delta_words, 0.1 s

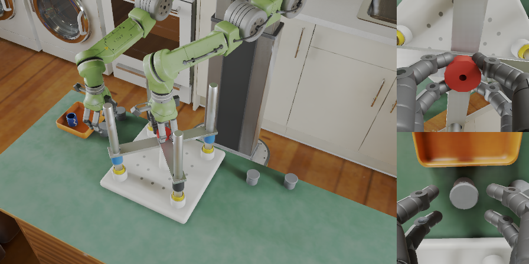R -297 1016 973, 0 100 0, 44 0 90, 55, tips 18 -35 146, 18 36 146, -18 36 146, -18 -36 147. L -70 895 813, 0 100 0, -40 0 92, 20, tips 19 18 146, 18 -18 146, -18 -18 145, -18 18 145. Base. Camera 1081, 3 74 68, 100 -4 0

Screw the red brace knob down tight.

R right 0 open 1t500500500i500500500m500501500r500500500 L right 1 cw 12 close 15t499490496i500516494m500516494r500484494 B500500500
